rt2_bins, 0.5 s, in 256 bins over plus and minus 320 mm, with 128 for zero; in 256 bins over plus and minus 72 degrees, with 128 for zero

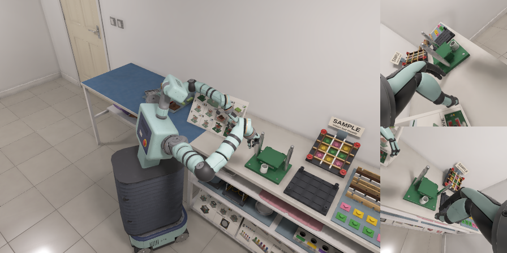R 455 -403 312, 0 0 -100, 100 9 0, 1, tips 13 29 105, 14 49 105, 5 36 62. L 556 -80 170, -1 0 -100, -59 81 1, 58, tips 12 -4 105, 18 -74 105, 3 -75 105. Base. Camera -287 -1230 1240, 33 72 -61, 92 -40 3

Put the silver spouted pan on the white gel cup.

0 128 128 128 128 128 128 251 128 128 128 128 128 128 128 128 128 128 128 128 128 128 128 71 128 128 128 128 128 128 128 128 128 97 161 156
